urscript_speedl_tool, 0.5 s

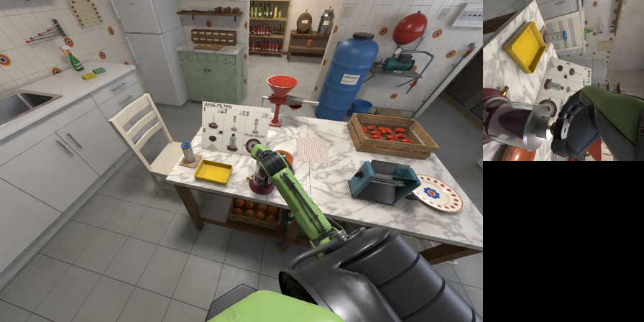R 110 543 528, 48 66 58, -76 0 65, 38, tips 16 21 124, 24 74 125, 7 74 126, -10 40 60. Base. Camera 1566, 0 73 68, 100 0 0

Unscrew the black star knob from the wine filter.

speedl(in_tool([-0.006, 0.002, 0.001, 0.81, 1.10, 1.46]), a=5)
rq_move(135)
set_thumb([-0.002, -0.008, 0.000])
set_index([0.000, 0.005, 0.000])
set_middle([0.000, 0.005, -0.001])
set_ring([0.000, -0.001, 0.009])
set_base([0.000, 0.000, 0.000])
